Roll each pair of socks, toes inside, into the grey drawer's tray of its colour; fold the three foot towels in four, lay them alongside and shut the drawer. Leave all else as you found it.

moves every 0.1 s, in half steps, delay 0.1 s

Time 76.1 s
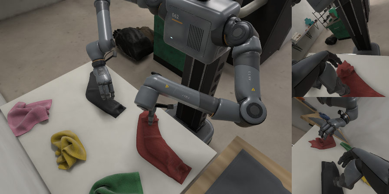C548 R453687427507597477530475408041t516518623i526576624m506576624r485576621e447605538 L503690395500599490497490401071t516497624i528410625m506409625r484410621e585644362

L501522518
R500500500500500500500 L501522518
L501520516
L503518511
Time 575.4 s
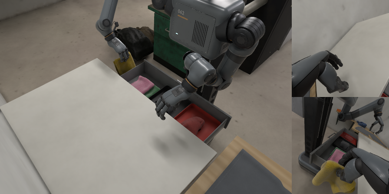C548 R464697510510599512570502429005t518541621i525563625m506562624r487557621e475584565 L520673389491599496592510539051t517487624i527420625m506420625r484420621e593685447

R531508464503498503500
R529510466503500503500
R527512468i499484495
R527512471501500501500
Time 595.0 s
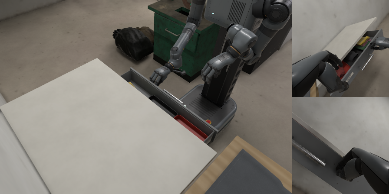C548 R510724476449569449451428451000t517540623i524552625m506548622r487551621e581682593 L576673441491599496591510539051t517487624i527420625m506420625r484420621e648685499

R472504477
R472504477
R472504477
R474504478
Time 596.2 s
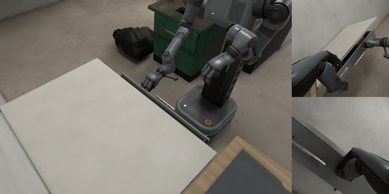C548 R497724465449569449450428451000t517540623i524552625m506548622r487551621e568684582 L576673441491599496591510539051t517487624i527420625m506420625r484420621e648685499

R480504481
R481504482
R480504484
R481504485e490500482
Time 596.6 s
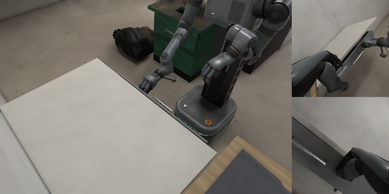C548 R494724462449569449450428452000t517540623i524552625m506548622r487551621e565684579 L575673441491599496591510539051t517487624i527420625m506420625r484420621e648685499

R483504486
R484504485
R485504486
R486504489
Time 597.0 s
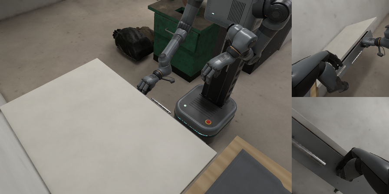C548 R492724459449569449450428452000t517540623i524552625m506548622r487551621e564684576 L576673441491599496591510539051t517487624i527420625m506420625r484420621e648685499

R487504490
R488504492
hold
hold
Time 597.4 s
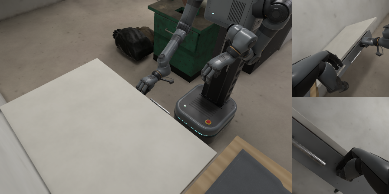C548 R491724458449569449450428452000t517540623i524552625m506548622r487551621e562684574 L576673441491599496591510539051t517487624i527420625m506420625r484420621e648685499

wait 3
R494504495
R491504492
R488504492
R487504490
R487504490
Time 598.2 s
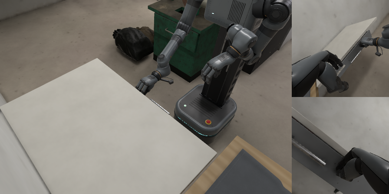C548 R490724458449569449450428452000t517540623i524552625m506548622r487551621e562684574 L576673441491599496591510539051t517487624i527420625m506420625r484420621e648685499

R487504490
R487504490
R487504490
R488504492
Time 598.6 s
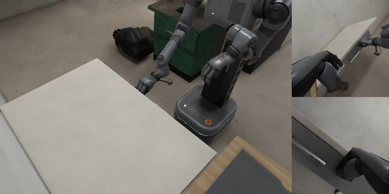C548 R489724456449569449450428452000t517540623i524552625m506548622r487551621e561684572 L576673441491599496591510539051t517487624i527420625m506420625r484420621e648685499

R490504493
R493504493
hold
hold
R491504495
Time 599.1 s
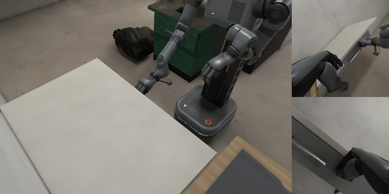C548 R488724456449569449450428452000t517540623i524552625m506547622r487551621e560684571 L576673441491599496591510539051t517487624i527420625m506420625r484420621e648685499

R490504493
R488504492t501503498
Rm500506503
R488506492
Rm500507503
Rt501504499
hold
R490506493
R496506499
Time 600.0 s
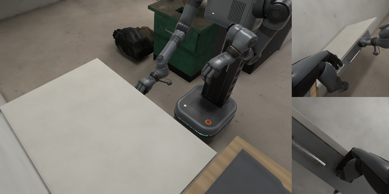C548 R488724455448569449450428452000t518539623i524551624m506545621r487550620e560684571 L576673441491599496591510539051t517487624i527420625m506420625r484420621e648685499

R504504504
R513502512
R523500519
R529498527
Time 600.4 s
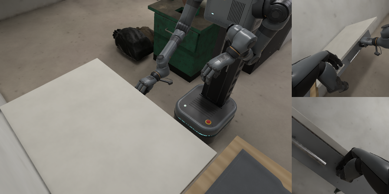C548 R489725457449570449450428451000t517540623i524552624m506552624r487551621e561684573 L575673441491600496591510539051t517487624i527420625m506420625r484420621e648685499

R528496529
R523494528t501501500i500500499m500501501r500502500
R522492526501498499500t500497500i500503500m500503500r500505500
R522490529503498497500t500489501i501511501m500510501r499508500e504494540
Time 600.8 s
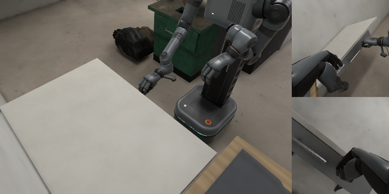C548 R495723463449570449450428451000t517540623i524552624m506553625r487552621e564684580 L575673441491599496591510539051t517487624i527420625m506420625r484420621e648685499

R522488532504498496500t500495500i500505500m500505500r500505500
R522484532504498496500t500492500i501508500m500508500r499508500
R522482532504498496500t500498500i500502500m500502500r500504500
R522484532505500494500t500492500i501508500m500508500r499509500
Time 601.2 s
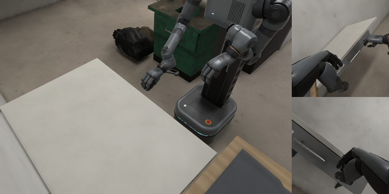C548 R500721470452573451449431448012t517532623i525561624m506561625r486560621e563682589 L575673441491599496591510539051t517487624i527420625m506420625r484420621e648685499

R522482529505500494500t500497500i500503500m500503500r500504500
R521482531504498496500t500493501i501508500m500508500r499508500
R521480533504500496500t500498500i500503500m500502500r500503500
R522478535505500494500t500493500i501507500m500507500r499507500
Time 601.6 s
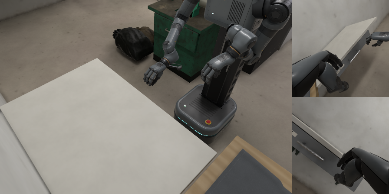C548 R505717477455576453447435446025t517526623i525567625m506568625r486568621e560678598 L575673441491599496591510539051t517487624i527420625m506420625r484420621e648685499

R522476535507500496500t500498500i500502500m500501500r500502500e497478538
R522478535507500496500t500493500i501506500m500507500r499506500
R522476532505500494500t500498500i500502500m500502500r500502500
R519478529504500496500t500493500i501507500m500507500r499507500
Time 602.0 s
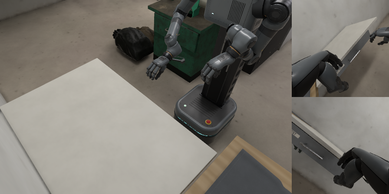C548 R510712484458580457445440443035t517521623i526572625m506573625r485573621e560673607 L575673441491599496591510539051t517487624i527420625m506420625r484420621e648685499

R516480526504500496500t500498500i500502500m500502500r500502500
R513484524504500496500t500493500i501507500m500507500r499506500
R510488518503500497500t500489500i501510500m500510500r499510500
R506494508t500484500i501515500m500515500r499515500
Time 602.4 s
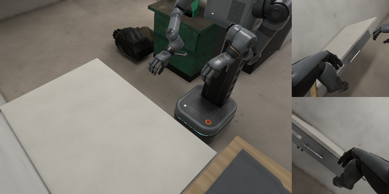C548 R514708490460582459443443441046t517516623i526578625m506578625r485578621e558668613 L575673441491599496591510539051t517487624i527420625m506420625r484420621e648685499

Rt500482500i502517500m500517500r499516500
Rt500482500i502517500m500518500r498518500
Rt500486499i501513500m500515500r499511500
Ri501507499r499508500
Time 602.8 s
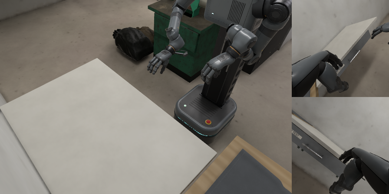C548 R514707491461582459443443441089t517494624i528600625m506599625r483599621e558667614 L575673441491600496591510539051t517487624i527420625m506420625r484420621e648685499

Rt500497499r500504500
hold
hold
hold
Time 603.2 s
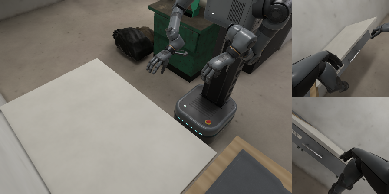C548 R514707491461582459443443441096t517489622i529602625m506605625r482605621e558667614 L575673441491599496591510539051t517487624i527420625m506420625r484420621e648685499

hold
hold
hold
hold
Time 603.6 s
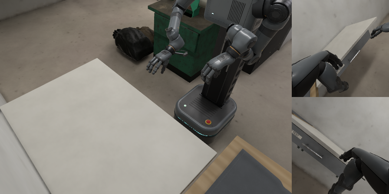C548 R514707491461582459443443441096t517489622i529602625m506605625r482605621e558667614 L575673441491599496591510539051t517487624i527420625m506420625r484420621e648685499

hold
hold
hold
hold
hold
hold
hold
Ri500502499
done
